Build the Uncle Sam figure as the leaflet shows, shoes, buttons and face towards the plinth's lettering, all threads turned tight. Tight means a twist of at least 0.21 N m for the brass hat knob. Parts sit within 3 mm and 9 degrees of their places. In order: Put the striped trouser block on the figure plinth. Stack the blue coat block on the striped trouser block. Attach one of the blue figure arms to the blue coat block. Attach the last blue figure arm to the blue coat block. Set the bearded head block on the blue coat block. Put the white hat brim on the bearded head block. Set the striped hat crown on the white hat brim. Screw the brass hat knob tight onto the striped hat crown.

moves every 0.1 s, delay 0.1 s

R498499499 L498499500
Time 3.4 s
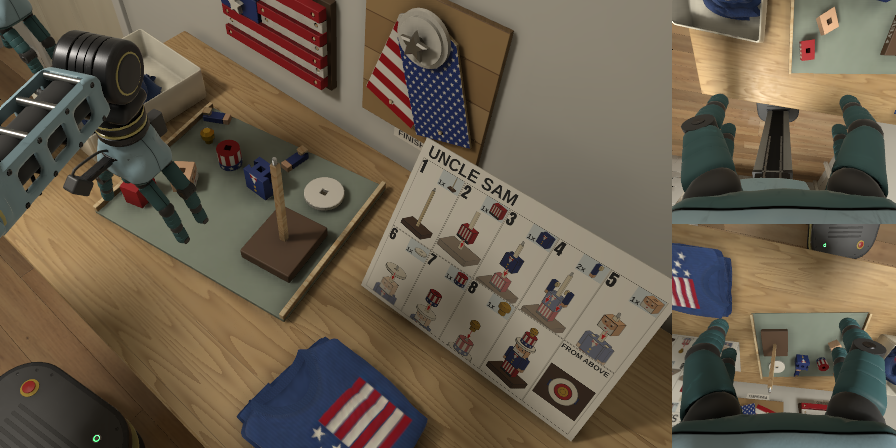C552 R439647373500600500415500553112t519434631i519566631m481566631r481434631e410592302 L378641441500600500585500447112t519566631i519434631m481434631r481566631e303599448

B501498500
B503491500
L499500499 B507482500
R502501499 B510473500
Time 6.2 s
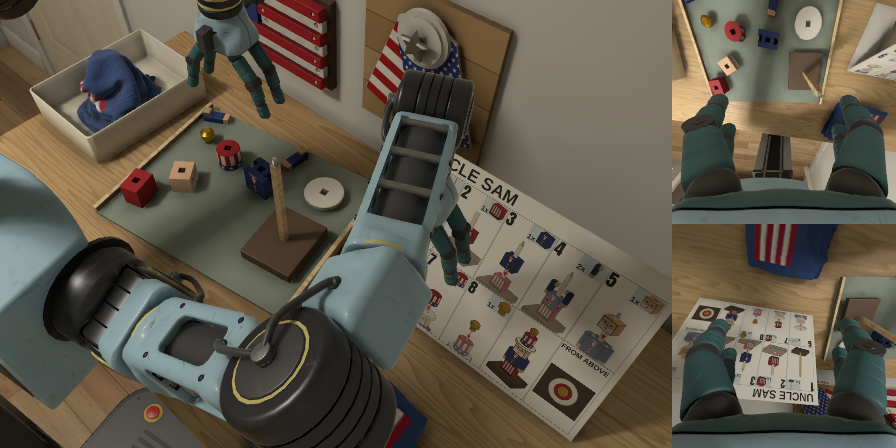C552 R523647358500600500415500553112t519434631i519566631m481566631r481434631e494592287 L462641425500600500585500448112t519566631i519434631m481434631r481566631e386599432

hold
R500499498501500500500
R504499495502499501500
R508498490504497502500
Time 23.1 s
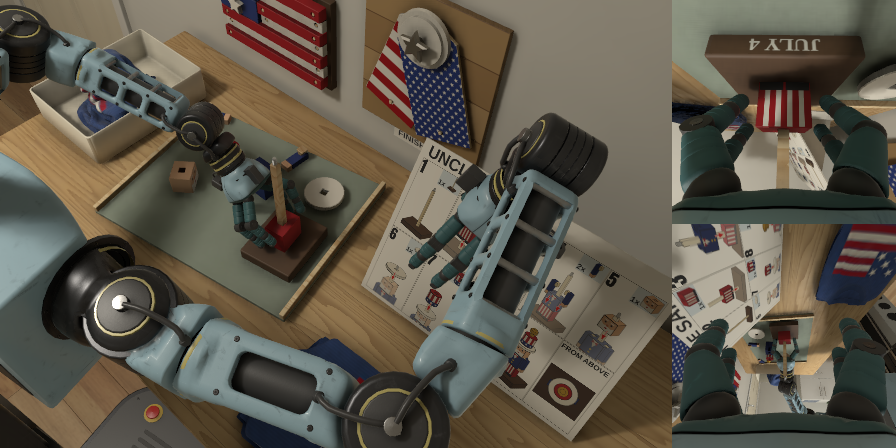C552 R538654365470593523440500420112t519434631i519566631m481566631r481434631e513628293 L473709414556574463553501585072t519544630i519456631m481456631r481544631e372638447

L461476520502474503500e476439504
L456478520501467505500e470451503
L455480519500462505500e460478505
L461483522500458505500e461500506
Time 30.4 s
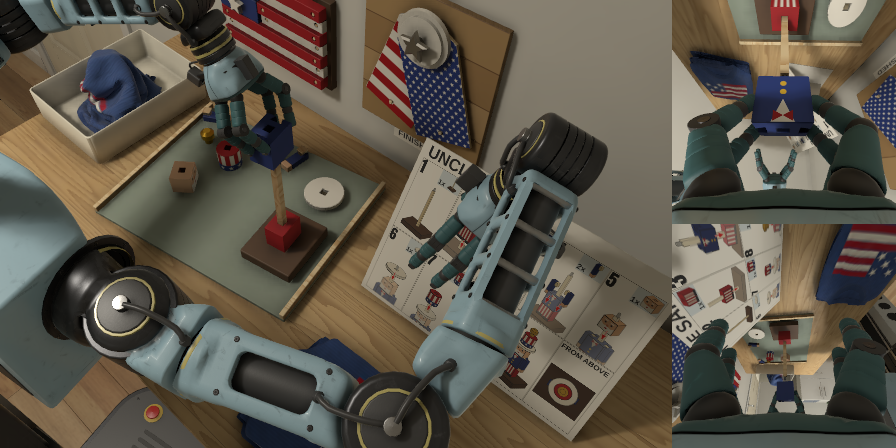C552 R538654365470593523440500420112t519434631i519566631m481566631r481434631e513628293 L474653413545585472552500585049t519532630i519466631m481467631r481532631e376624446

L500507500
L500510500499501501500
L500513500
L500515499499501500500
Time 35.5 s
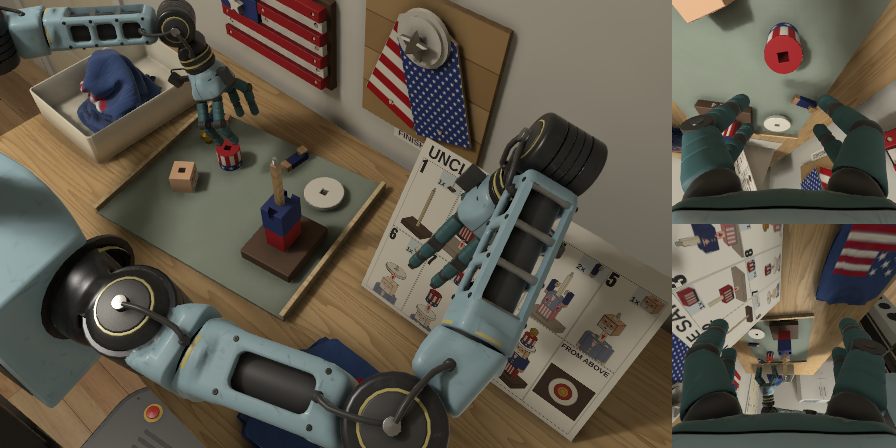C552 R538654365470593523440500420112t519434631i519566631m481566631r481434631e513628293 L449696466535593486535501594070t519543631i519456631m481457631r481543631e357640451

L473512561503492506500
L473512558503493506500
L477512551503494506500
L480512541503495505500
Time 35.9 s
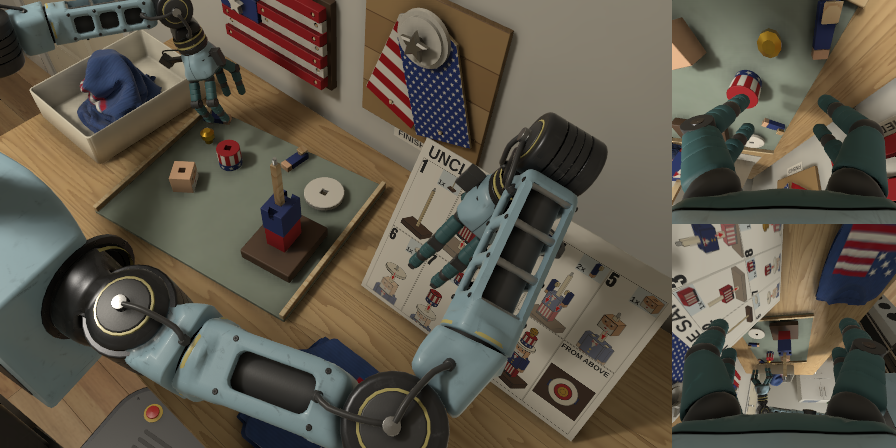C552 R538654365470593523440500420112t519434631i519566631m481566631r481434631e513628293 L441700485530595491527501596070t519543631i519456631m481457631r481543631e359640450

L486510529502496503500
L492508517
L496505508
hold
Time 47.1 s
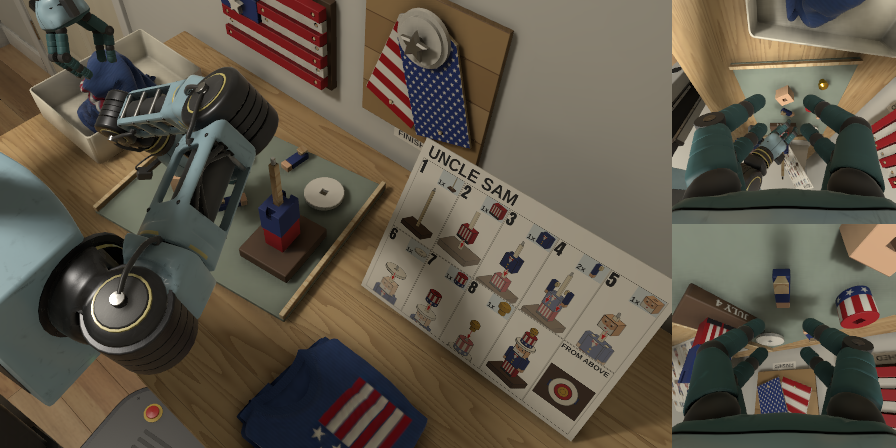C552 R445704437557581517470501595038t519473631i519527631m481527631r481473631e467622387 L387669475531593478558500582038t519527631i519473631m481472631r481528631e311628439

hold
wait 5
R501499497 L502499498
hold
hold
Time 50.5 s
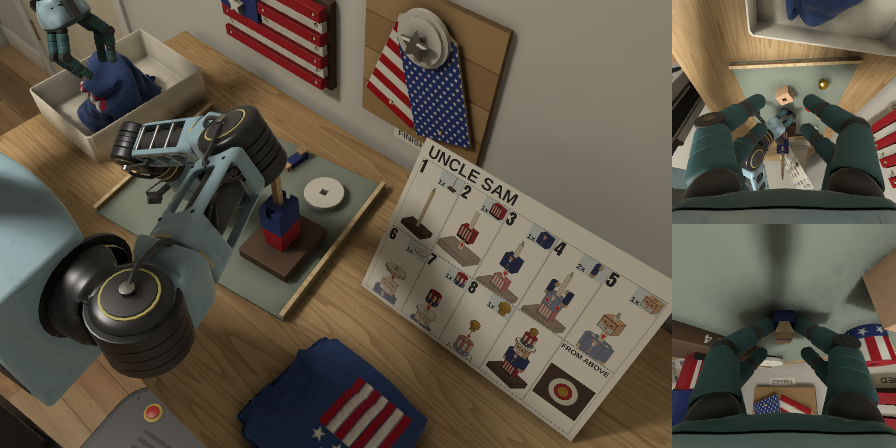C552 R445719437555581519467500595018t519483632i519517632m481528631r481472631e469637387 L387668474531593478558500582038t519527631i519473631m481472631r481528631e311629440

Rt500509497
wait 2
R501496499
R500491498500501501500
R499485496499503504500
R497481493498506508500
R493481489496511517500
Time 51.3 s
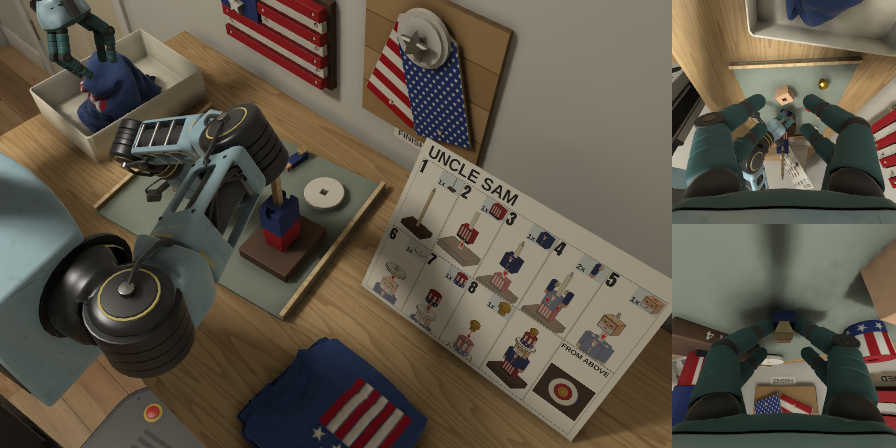C552 R445717436555582518468500595017t519483632i519517632m481528631r481472631e470635387 L387669474531593478558500582038t519527631i519473631m481472631r481528631e311629440

R490484484495516525500
R487489478495522533500
R485493475496525539500
R484496472499528542500
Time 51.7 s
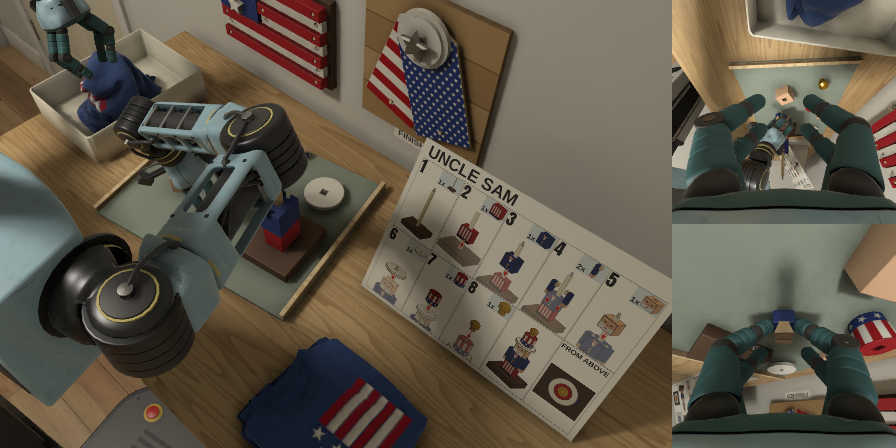C552 R442712432537593508483499598017t519483632i519517632m481528631r481472631e478634384 L387668474531593478558500582038t519527631i519473631m481472631r481528631e311629440

R483498471502529544500
R483499470505529544500
R484499471508529544500
R486500474512529544500
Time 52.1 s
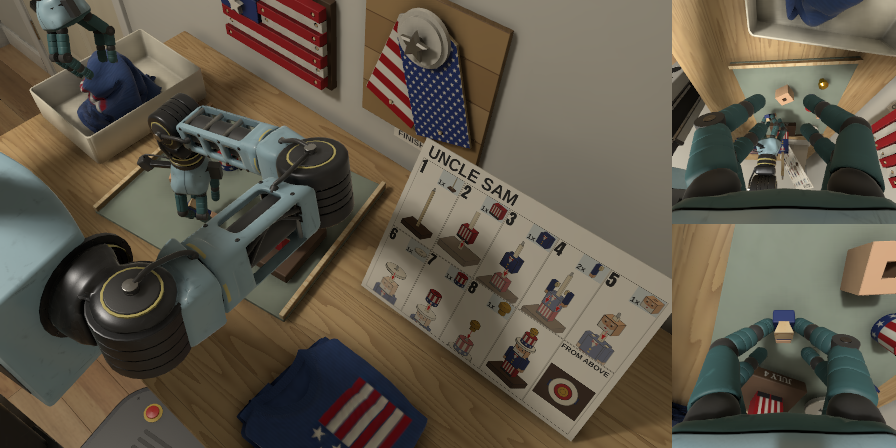C552 R436712424494600504514497599017t519483632i519517632m481528631r481472631e495639372 L387668474531593478558500582038t519527631i519473631m481472631r481528631e311629440

R489501478515529543500
R493502483518529541500
R497502488520528537500
R500505492519524531500
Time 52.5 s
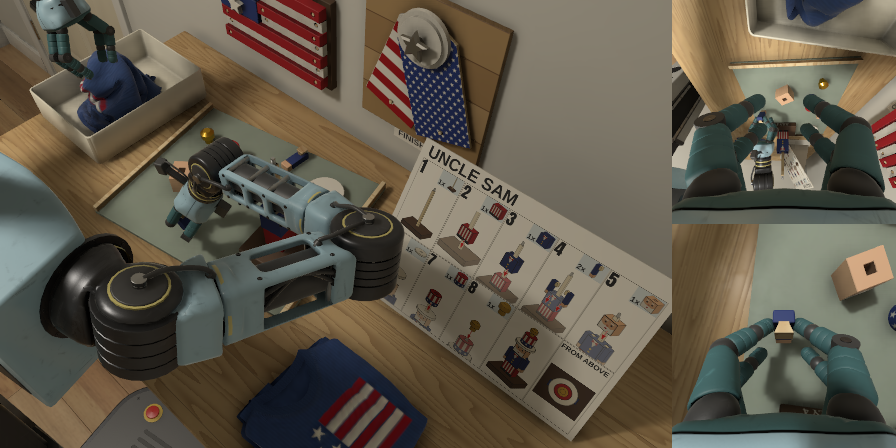C552 R431712418455585526545496589017t519483632i519517632m481528631r481472631e509650351 L387668474531593478558500582038t519527631i519473631m481472631r481528631e311629439

R500509493516518524500
R500512495511512516500
R500513496507507509500
R500511498
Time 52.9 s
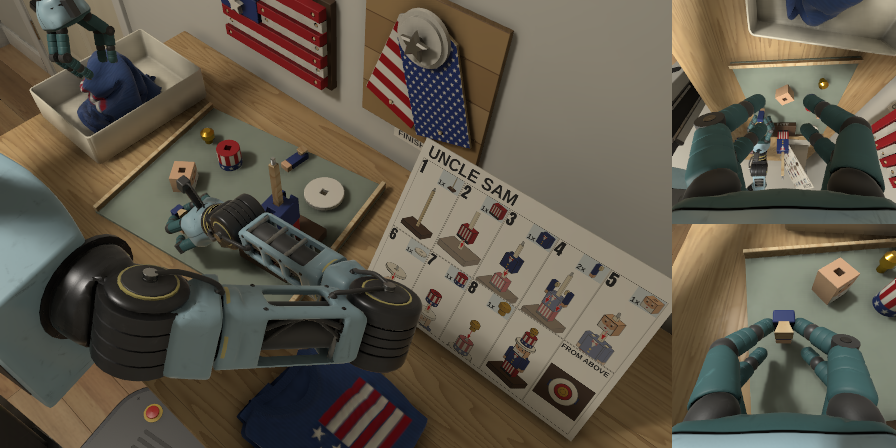C552 R430714416442563551565498576017t519483632i519517632m481528631r481472631e512658333 L387668474531593478558500582038t519527631i519473631m481472631r481528631e311629440

R500507498
R500504499
hold
hold
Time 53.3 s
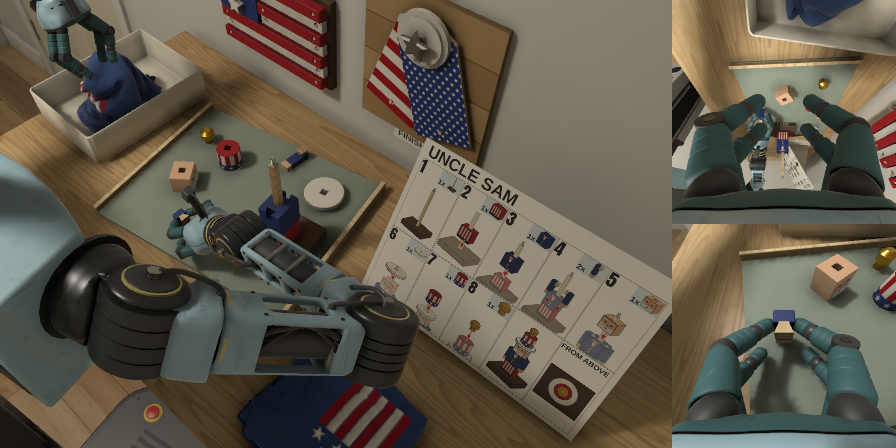C552 R430716416441560555567498574017t519483632i519517632m481528631r481472631e511661331 L387668474531593478558500582038t519527631i519473631m481472631r481528631e311629440

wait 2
Rt500501500i500499499
Ri500499500
Rt500499500i500501500m500501500r500499500
Rt500497500i500502500m500504500r500496500
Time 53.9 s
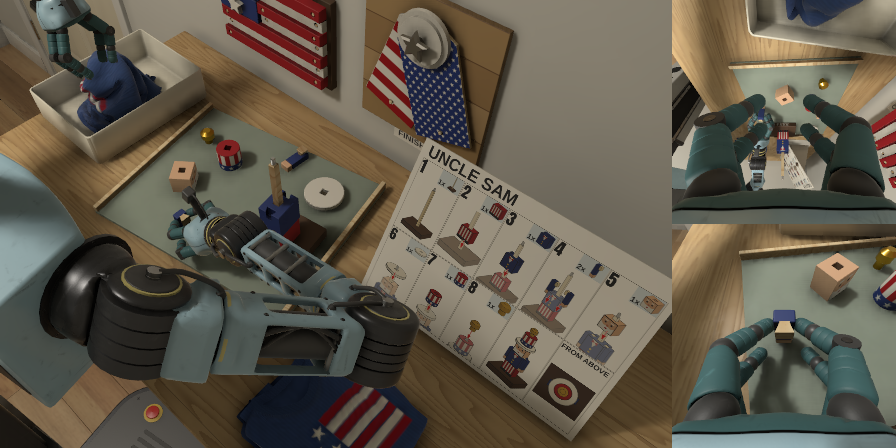C552 R430717416441560555567498574019t519483632i519518632m481528631r481472631e511661331 L387668474531593478558500582038t519527631i519473631m481472631r481528631e311629440

Rt500495500i500504500m500506500r500494500
R499499499499500500500t500489499i500511499m500505500r500495500
R498497500496500496500t500492499i500508499m500499500r500501500
R496495502492500491500m500495500r500505500
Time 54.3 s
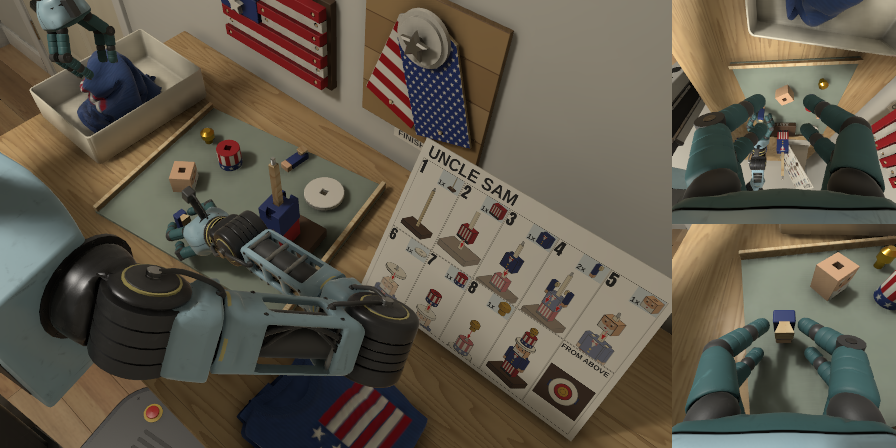C552 R430717416442560555567498574033t519475631i519524632m481533631r481467631e511661331 L387668474531593478558500582038t519527631i519473631m481472631r481528631e311629440

R493493505485500483500t500499500
R490492508478500475500
R489492509473500470500
R488492510471501467500
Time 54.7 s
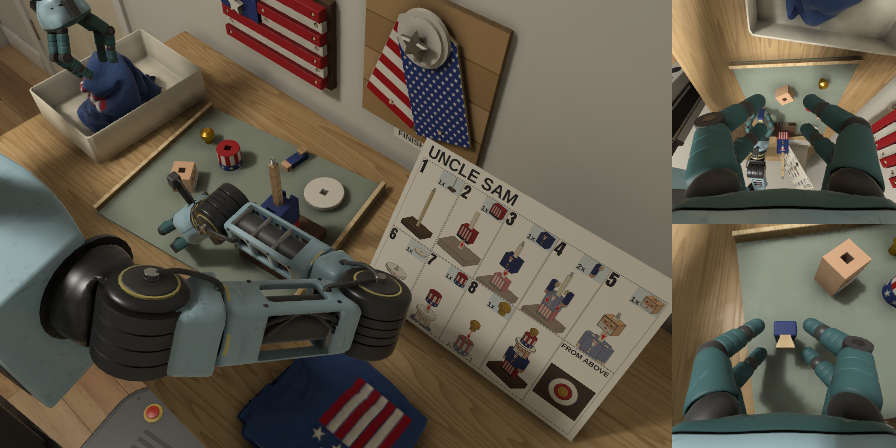C552 R428716418454578543566498575039t519473631i519528631m481528631r481472631e509660340 L387668474531593478558500582038t519527631i519473631m481472631r481528631e311629440

R488492510470501466500i500499500e453474586
R487493510469501466500
R487493510469501466500
R487494509470501467500
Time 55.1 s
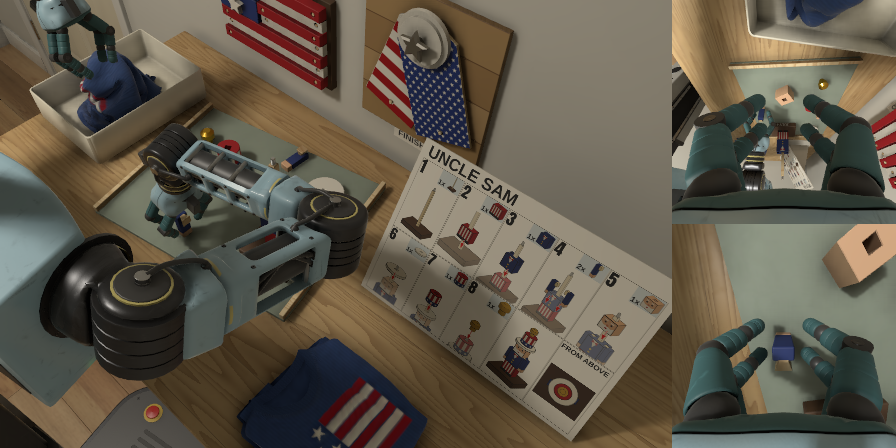C552 R425715421486598514567499575039t519473631i519527631m481528631r481472631e497654365 L387668475531593478558500582038t519527631i519473631m481472631r481528631e311629440

R489494507475501472500
R491494505481500479500
R494496502488500487500
hold
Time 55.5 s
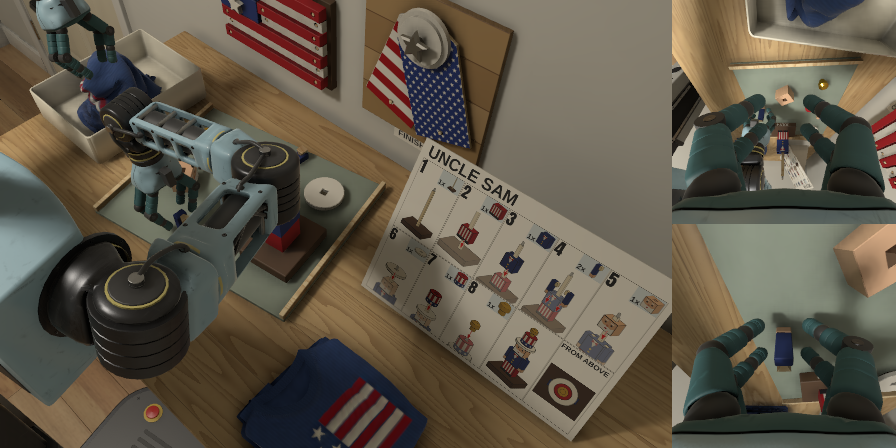C552 R423713423515598487567500574038t519473631i519527631m481528631r481472631e476648382 L387669475531593478558500582038t519527631i519473631m481472631r481528631e311628440

hold
hold
hold
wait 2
R502499499
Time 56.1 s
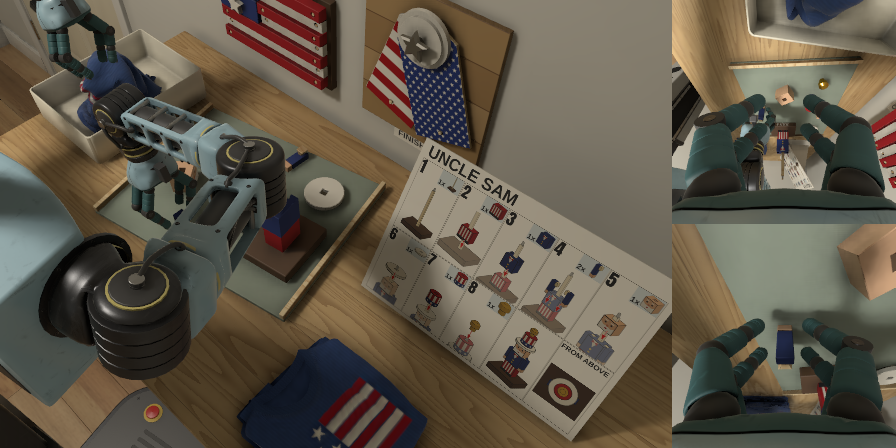C552 R422713423518597483567500574038t519473631i519527631m481528631r481472631e471648384 L387668474531593478558500582038t519527631i519473631m481472631r481528631e311628440

hold
R502498499
hold
R501499498
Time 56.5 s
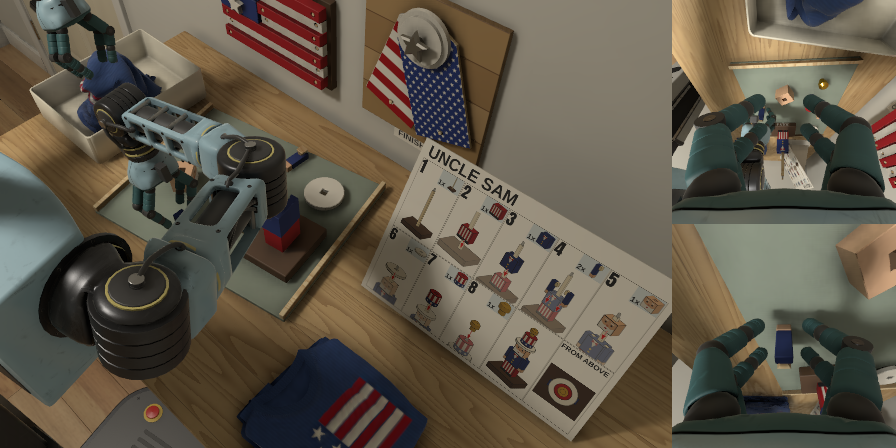C552 R423713423518597484567500574038t519473631i519527631m481528631r481472631e471648384 L387668474531593478558500582038t519527631i519473631m481472631r481528631e311629440

hold
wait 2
Rt500505500i500496500m500492500r500508500
Rm500490500r500510500
Rm500490500r500510500
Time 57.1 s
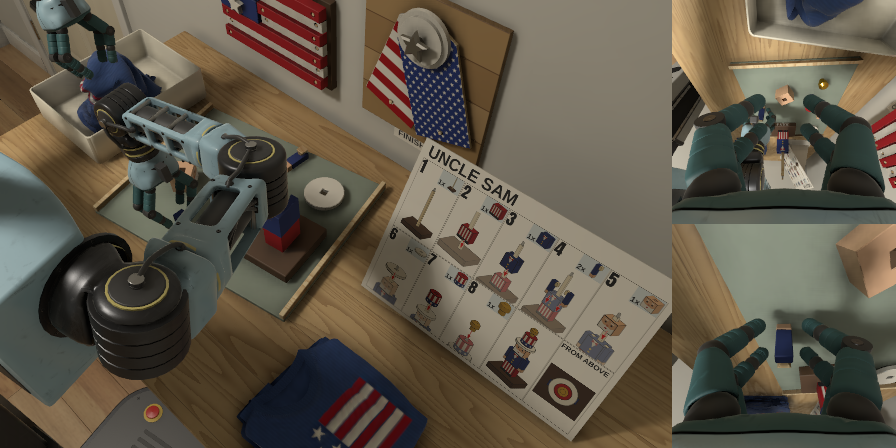C552 R423713423518597484567500574035t519475631i519525631m481525631r481476631e471647384 L387668474531593478558500582038t519527631i519473631m481472631r481528631e311629440

Rm500493500r500507500
hold
Rm500495499r500504499
Rm500493499r500507499
Rm500491498r500509498
Rm500490497r500511497
Rm500489496r500512496
Rm500488495r500513495
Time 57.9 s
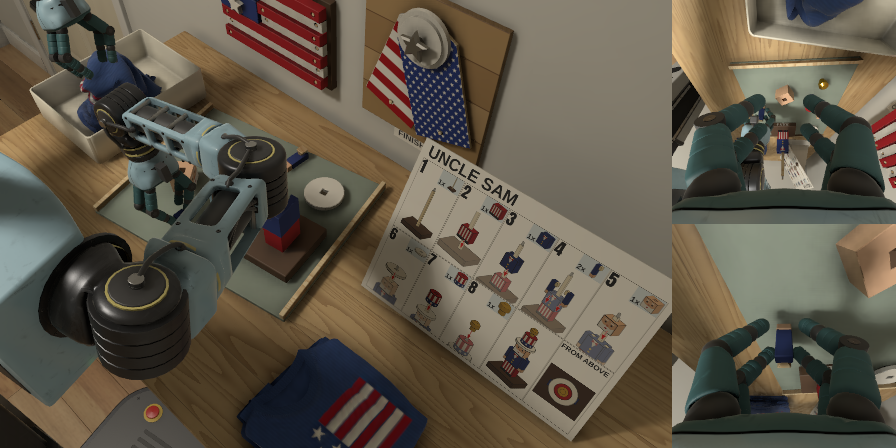C552 R423713423518597484567500574030t519478631i519523631m481517632r481483632e471647384 L387668474531593478558500582038t519527631i519473631m481472631r481528631e311629440

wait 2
R501496499501501500500
R503491501501502500500
R510485506501507500500
R519480512500513500500
R533478520500522500500
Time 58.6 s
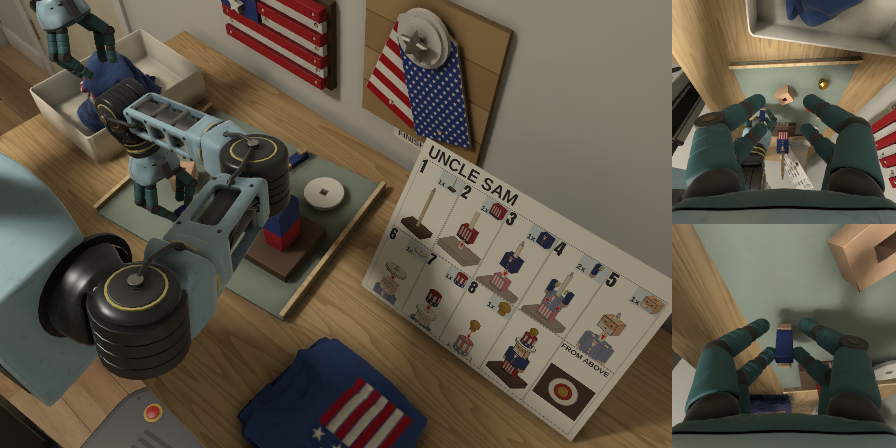C552 R424710424518597484570499572030t519478631i519523631m481517632r481484632e472647384 L387668474531593478558500582038t519527631i519473631m481472631r481528631e311629440

R543477527500529500500
R552478533500535500500
R557478534500538500500
R560479529500540500500
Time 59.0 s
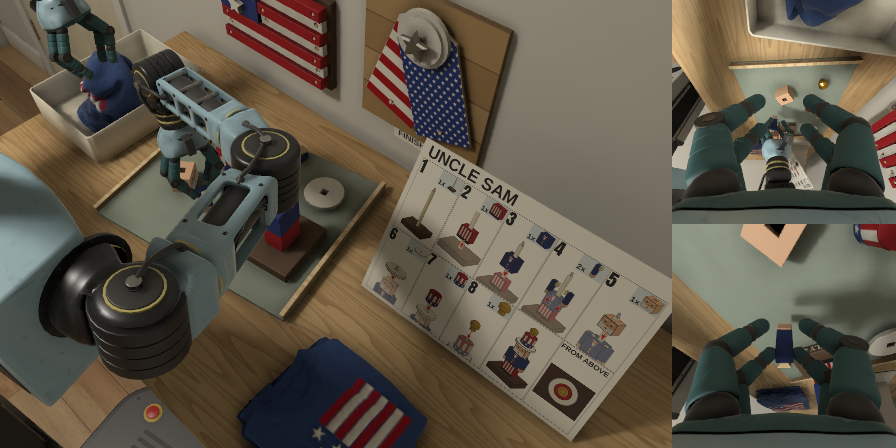C552 R437703433511597479588500547030t519478631i519523631m481517632r481484632e476643383 L387668474531593478558500582038t519527631i519473631m481472631r481528631e311629440

R562478521500540500500
R563478507500540499500
R564479493500541499500
R565478481501541499500
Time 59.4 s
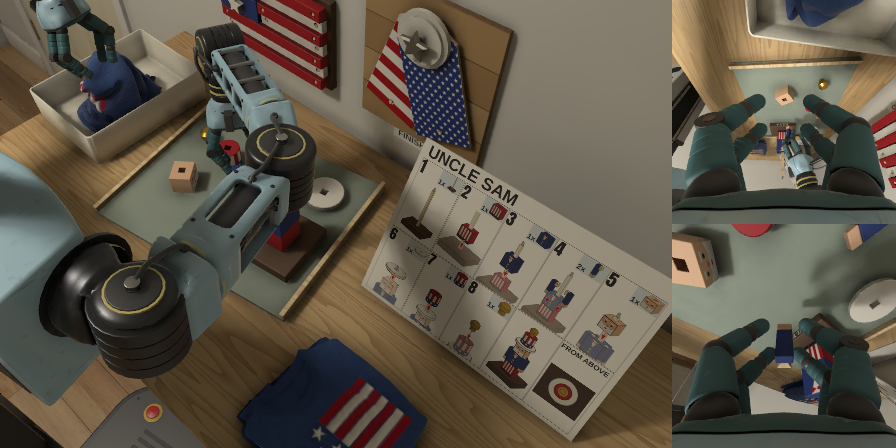C552 R456696439501597475600500505030t519478631i519523631m481517632r481484632e481640382 L387669475531593478558500582038t519527631i519473631m481472631r481528631e311629439

R565479474500540499500
R560481471500537500500
R552484471499533500500
R538489474499526500500
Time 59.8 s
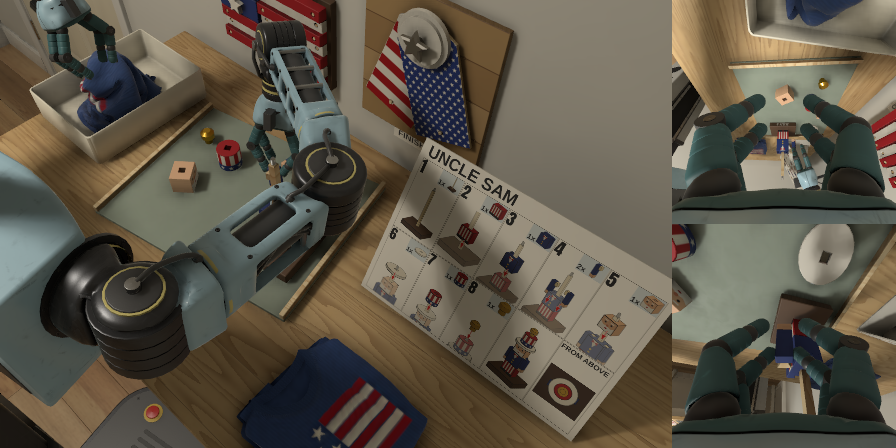C552 R476690432491597478593500463030t519478631i519523631m481517632r481484632e496638371 L387668474531593478558500582038t519527631i519473631m481472631r481528631e311629439

R525494479499518500500
R512498485500511500500
R505500490
R501501494
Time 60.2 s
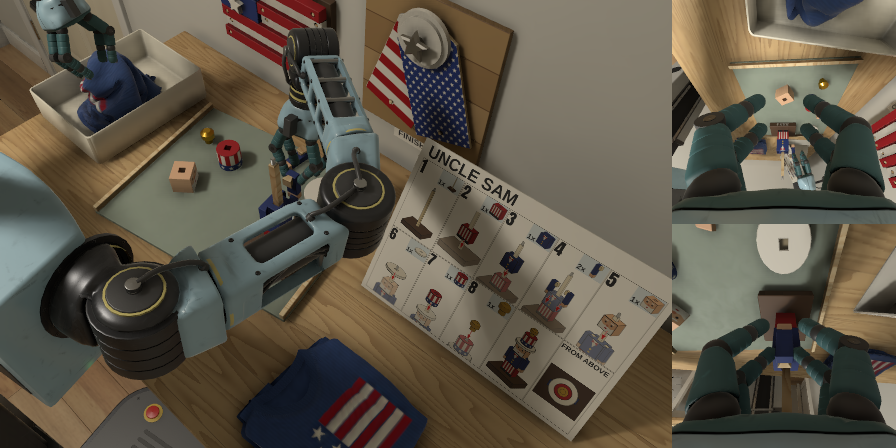C552 R483688426487597480583500445030t519478631i519523631m481517632r481484632e504638362 L387668474531593478558500582038t519527631i519473631m481472631r481528631e311629439

hold
hold
R500499498
R500499498
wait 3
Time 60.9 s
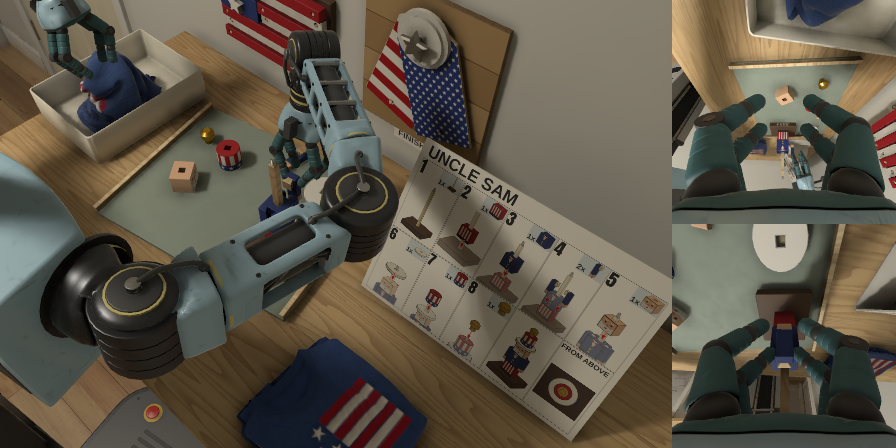C552 R483689426487597480583500444030t519478631i519523631m481517632r481484632e505638361 L387668474531593478558500582038t519527631i519473631m481472631r481528631e311629439

hold
R499500497
R499501496
R498502494499501501500
R498504493499502502500
R498505494
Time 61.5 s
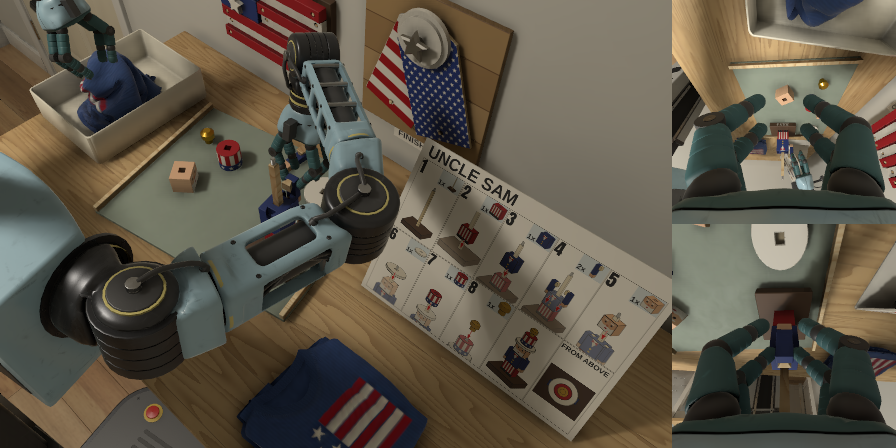C552 R483689425486597479583500444030t519478631i519523631m481517632r481484632e506638361 L387668474531593478558500582038t519527631i519473631m481472631r481528631e311629439

R498507495
R499508497
R499509498
R500510499
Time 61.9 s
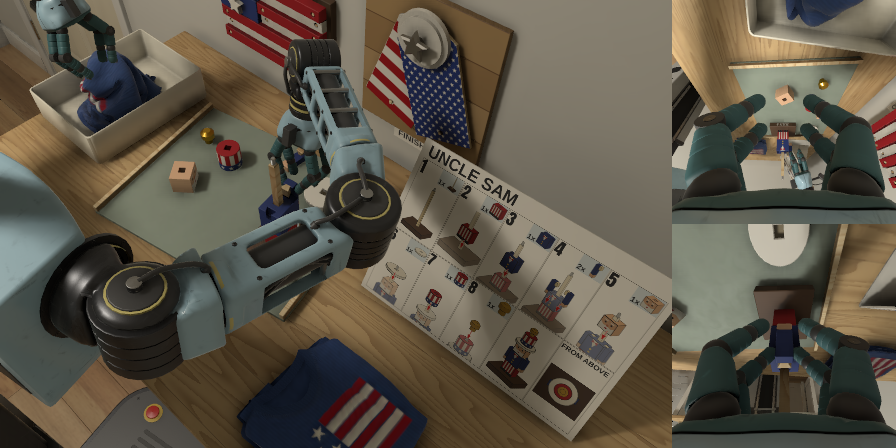C552 R482691424485597479582501443030t519478631i519523631m481517632r481484632e506640360 L387668474531593478558500582038t519527631i519473631m481472631r481528631e311629439

R500511499
R501510499
R501508499
R500505499501500500500
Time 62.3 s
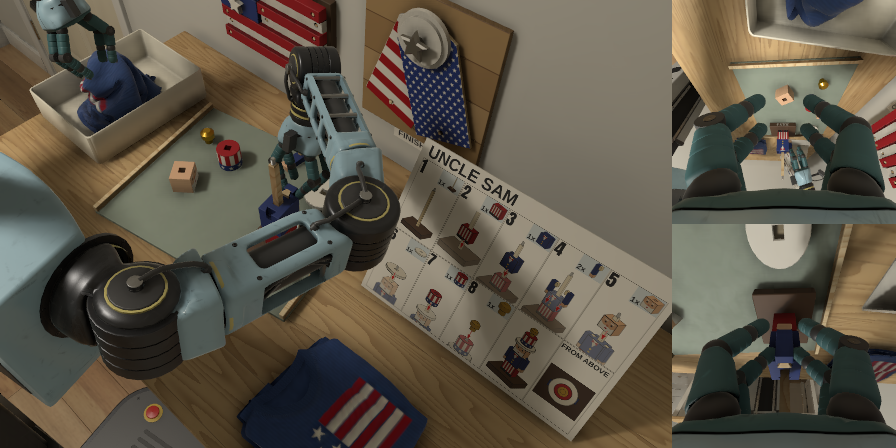C552 R482695424485597479582501443030t519478631i519523631m481517632r481484632e506641360 L387668474531593478558500582038t519527631i519473631m481472631r481528631e311629439

R500503499
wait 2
Rm500499500r500501500
hold
R500500498t500499500i500501500m500501500r500499500
Rt500496500i500504500m500503500r500497500
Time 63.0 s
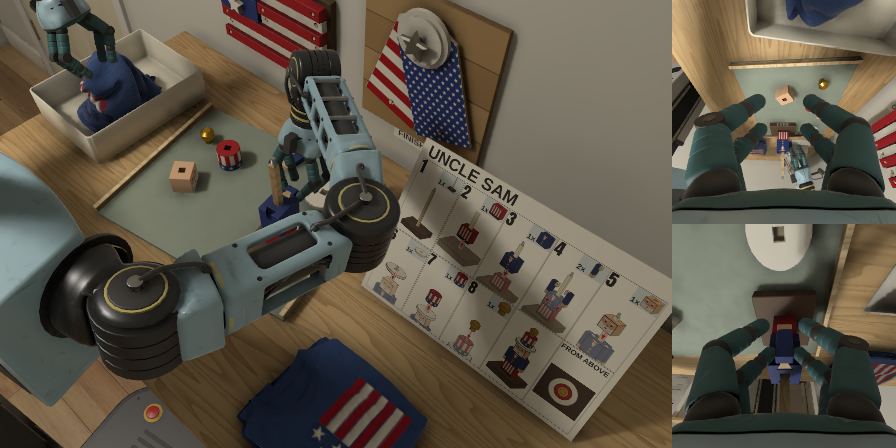C552 R482696424484597480582501443030t519478631i519523631m481518632r481483632e506642360 L387668474531593478558500582038t519527631i519473631m481472631r481528631e311629439

Rt500494500i500506500m500505500r500495500
Rt500484500i500516500m500520499r500478499
Rt500478500i500522500m500527499r500473499
Rt500483500i500517500m500522499
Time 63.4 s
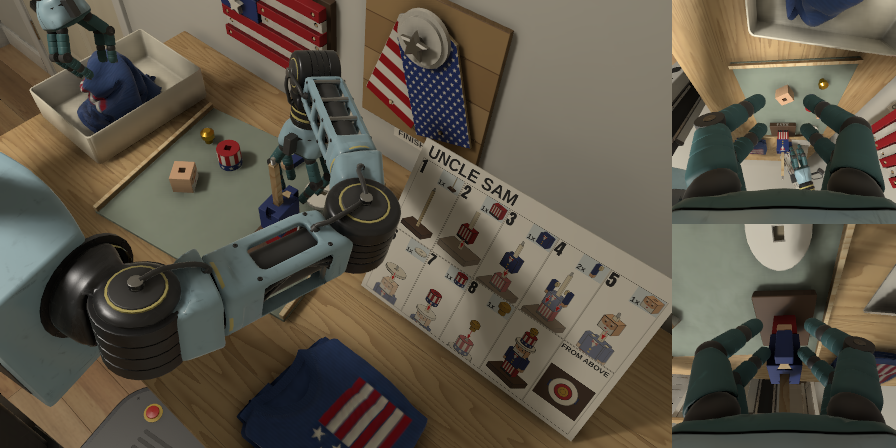C552 R482696424485597480582501443043t519470631i519529631m481524632r481476632e506642359 L387668474531593478558500582038t519527631i519473631m481472631r481528631e311629439

hold
hold
Rr500498500
hold
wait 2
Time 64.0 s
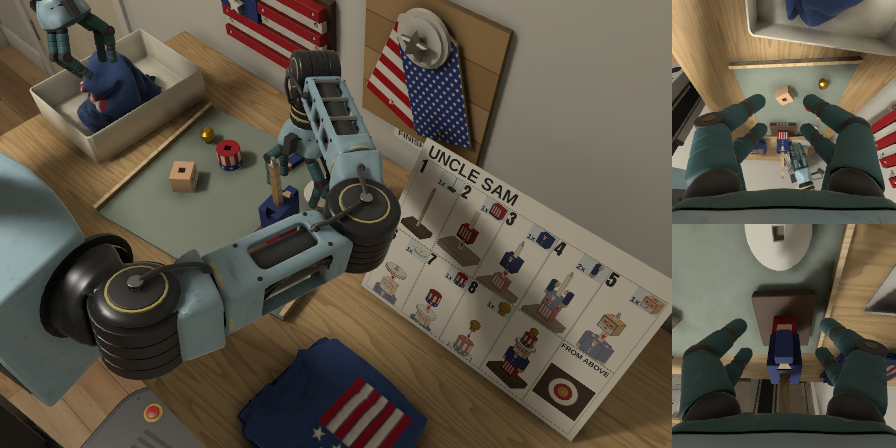C552 R482696424485597480582501443076t519454631i519546631m481546631r481454631e506642359 L387668474531593478558500582038t519527631i519473631m481472631r481528631e311629439

R500499499
R500495499
R500489499500501501500
R500482502499504501500
R499477506498509502500
R498478515496519504500
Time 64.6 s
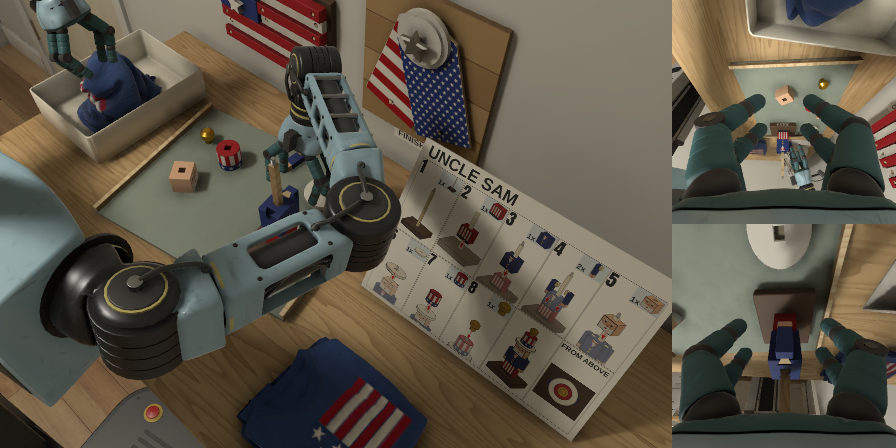C552 R482693424484597480581501442076t519454631i519546631m481546631r481454631e506641360 L387668474531593478558500582038t519527631i519473631m481472631r481528631e311629439

R497482523494528506500
R496490532493538508500
R495497536492544510500
R495504539493548512500
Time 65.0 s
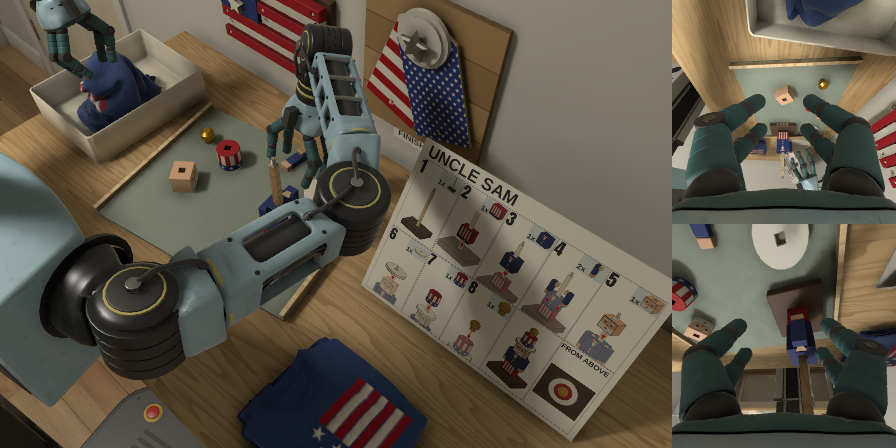C552 R481687430473594480564502423076t519454631i519546631m481546631r481454631e502639365 L387668474531593478558500582038t519527631i519473631m481472631r481528631e311629439

R495510540495550514500
R495515540497550515500
R494519540499551515500
R494521539501551515500
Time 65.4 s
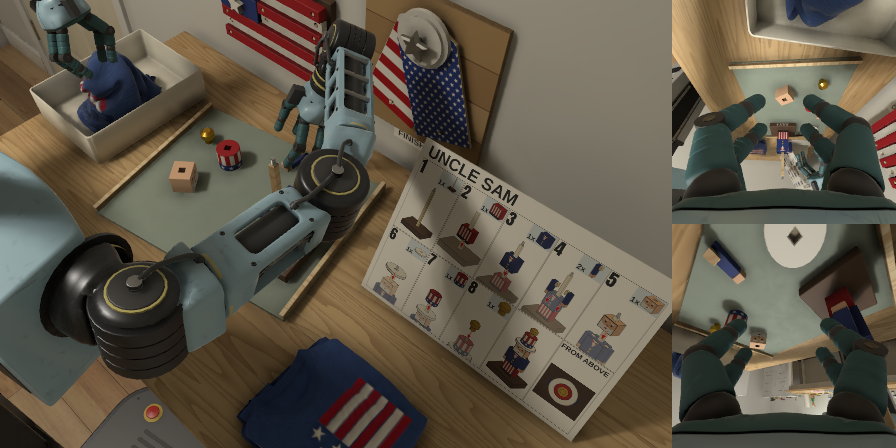C552 R479689444453588493517501401076t519454631i519546631m481546631r481454631e496641371 L387668474531593478558500582038t519527631i519473631m481472631r481528631e311629439

R494522539503551515500
R494522538505550514500
R495521536506547513500
R495519530507540511500
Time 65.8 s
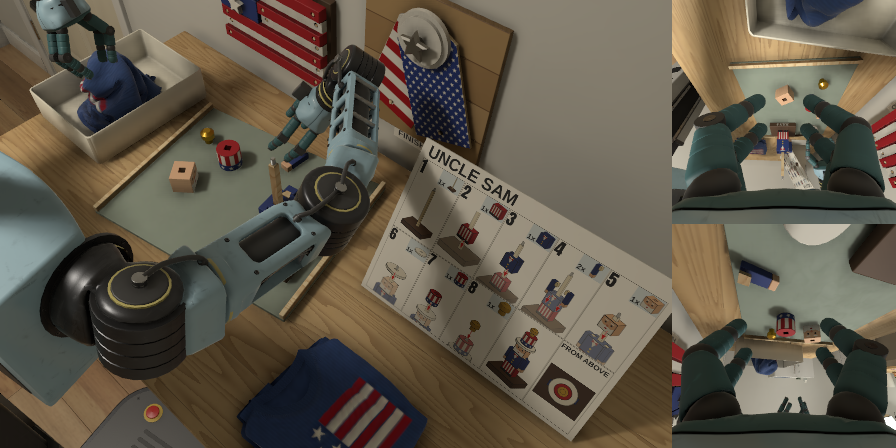C552 R477696457444580522463500407076t519454631i519546631m481546631r481454631e497648369 L387668474531593478558500582038t519527631i519473631m481472631r481528631e311629439

R496517523507531508500
R497513514505520505500
R499510506503511503500
hold
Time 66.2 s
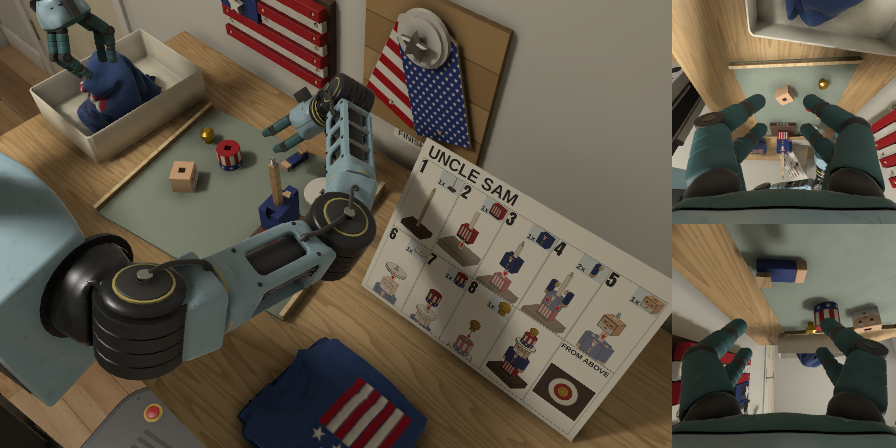C552 R476702466449572547432500427076t519454631i519546631m481546631r481454631e498654364 L387668474531593478558500582038t519527631i519473631m481472631r481528631e311629439

R500503499
R500501499501501500500
hold
hold
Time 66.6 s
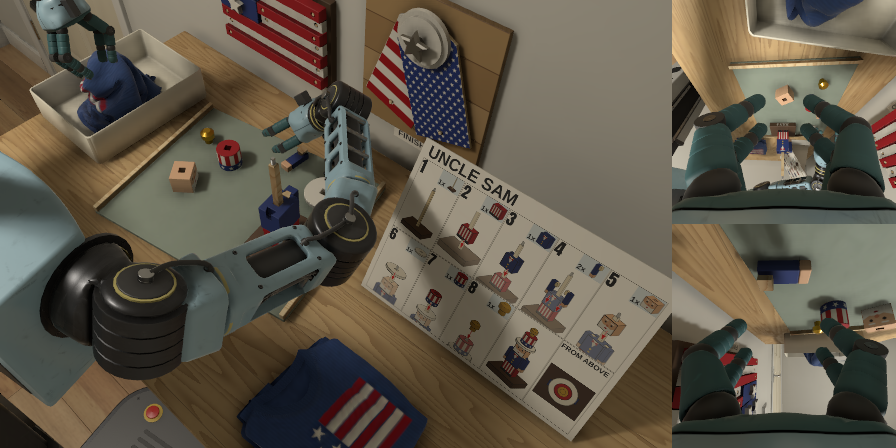C552 R476703467450571550429500430076t519454631i519546631m481546631r481454631e498656363 L387668474531593478558500582038t519527631i519473631m481472631r481528631e311629439

hold
hold
R500505498
R499512498
R499523498
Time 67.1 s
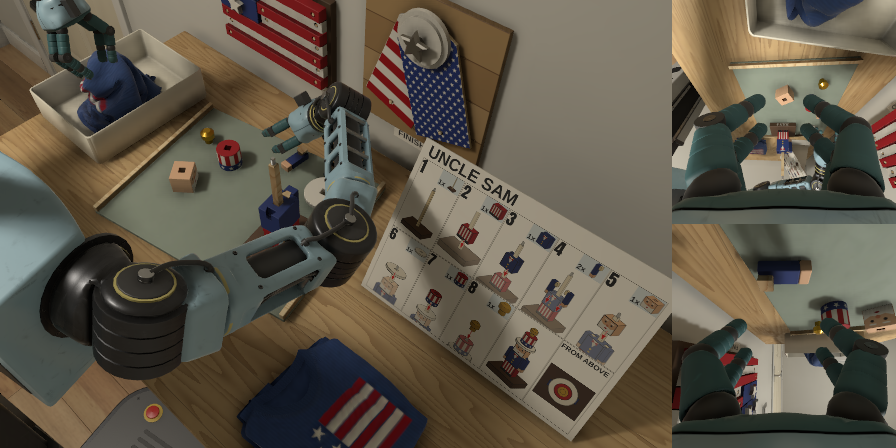C552 R476704467451571550428500430076t519454631i519546631m481546631r481454631e498656363 L387668474531593478558500582038t519527631i519473631m481472631r481528631e311629439

R499531498
R500534498
R500531498
R500523498
